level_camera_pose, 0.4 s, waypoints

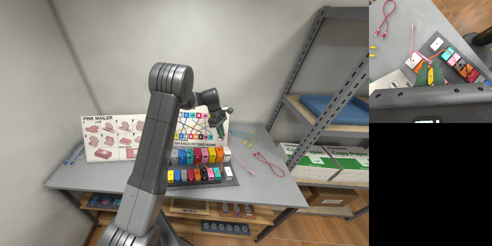R 204 543 570, 32 89 -33, -63 -6 -77, 10. Base. Head -38 39. Camera 791, 0 62 78, 100 0 0
R551636393532589467437494423010 B500500500 E500500

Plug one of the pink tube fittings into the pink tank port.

R528653402540586468440499420000
